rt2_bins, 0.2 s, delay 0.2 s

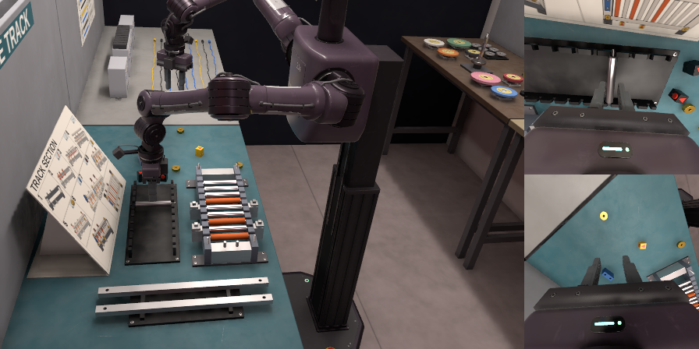R 474 -314 218, 0 0 -100, -86 50 0, 40. L 547 99 60, 0 0 -100, -1 -100 0, 22. Base. Camera 499 1299 898, -18 -82 -53, -98 17 8

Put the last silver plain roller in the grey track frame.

0 128 128 128 128 128 128 163 128 128 122 128 128 130 204 128 128 128
